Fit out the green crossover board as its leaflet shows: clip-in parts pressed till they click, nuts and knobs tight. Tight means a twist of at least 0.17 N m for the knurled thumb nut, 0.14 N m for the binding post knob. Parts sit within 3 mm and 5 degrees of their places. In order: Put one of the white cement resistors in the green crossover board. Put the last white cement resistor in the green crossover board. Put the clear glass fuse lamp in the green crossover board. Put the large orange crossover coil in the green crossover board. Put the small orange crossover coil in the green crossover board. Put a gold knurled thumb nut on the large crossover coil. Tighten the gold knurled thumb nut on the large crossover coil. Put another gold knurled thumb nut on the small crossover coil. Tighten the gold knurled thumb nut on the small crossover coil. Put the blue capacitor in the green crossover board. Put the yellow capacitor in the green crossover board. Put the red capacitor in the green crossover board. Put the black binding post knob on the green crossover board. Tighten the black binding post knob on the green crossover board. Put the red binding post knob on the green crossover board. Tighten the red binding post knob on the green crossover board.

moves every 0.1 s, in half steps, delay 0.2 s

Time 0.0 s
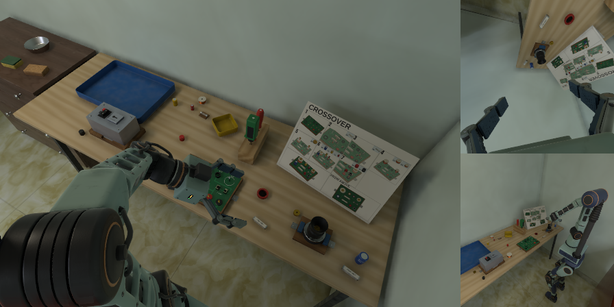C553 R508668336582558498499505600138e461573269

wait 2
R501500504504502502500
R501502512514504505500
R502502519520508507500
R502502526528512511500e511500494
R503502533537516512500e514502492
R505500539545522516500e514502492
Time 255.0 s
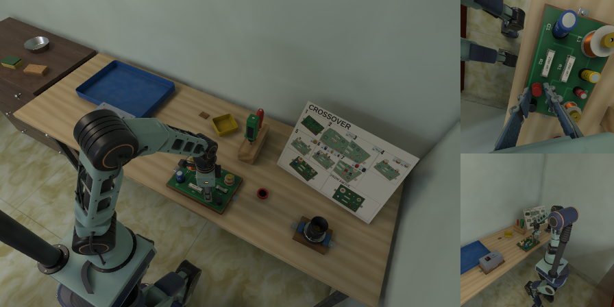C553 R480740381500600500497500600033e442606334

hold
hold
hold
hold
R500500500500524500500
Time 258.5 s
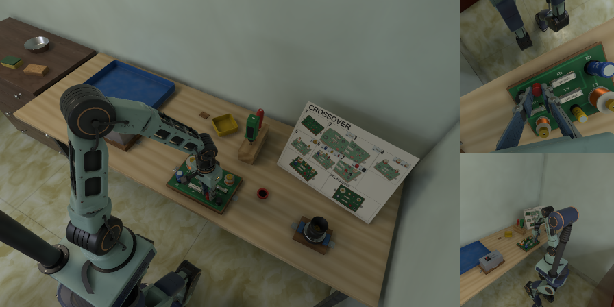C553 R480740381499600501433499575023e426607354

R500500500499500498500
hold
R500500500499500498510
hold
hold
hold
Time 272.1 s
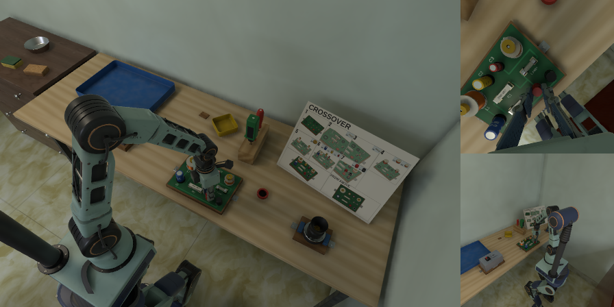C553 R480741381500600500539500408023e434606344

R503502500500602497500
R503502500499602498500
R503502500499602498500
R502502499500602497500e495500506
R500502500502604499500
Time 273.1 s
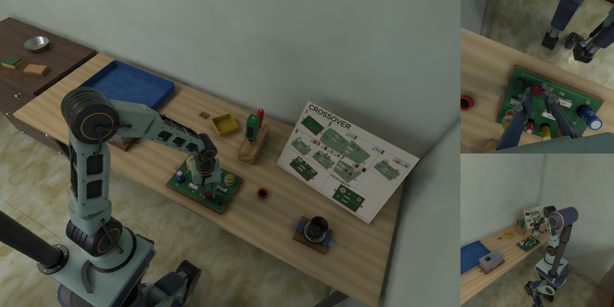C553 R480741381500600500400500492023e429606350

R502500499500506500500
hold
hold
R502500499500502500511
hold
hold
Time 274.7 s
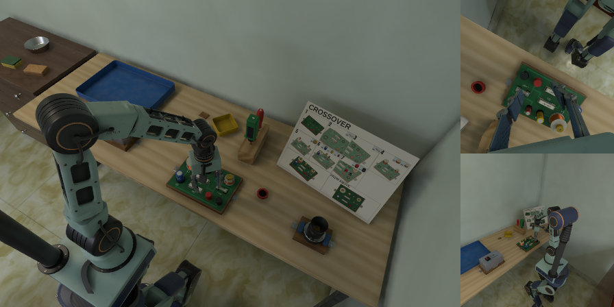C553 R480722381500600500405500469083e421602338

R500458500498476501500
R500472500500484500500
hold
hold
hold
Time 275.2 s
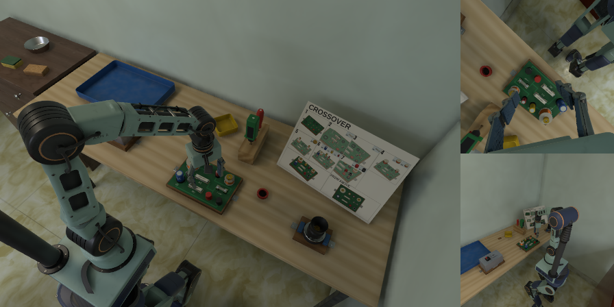C553 R480712381501600500412501452090e419600333

hold
hold
hold
hold
hold
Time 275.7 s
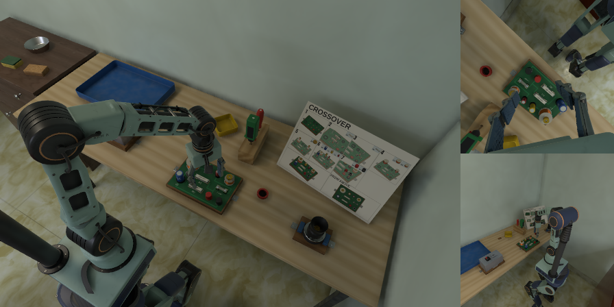C553 R480712381500600500412500452090e419601333

hold
hold
hold
hold
hold
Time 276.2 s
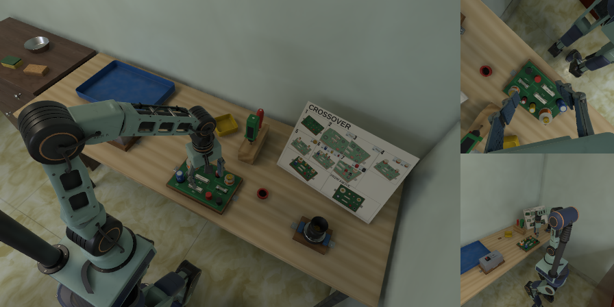C553 R480712381500600500412500452090e419601333

done
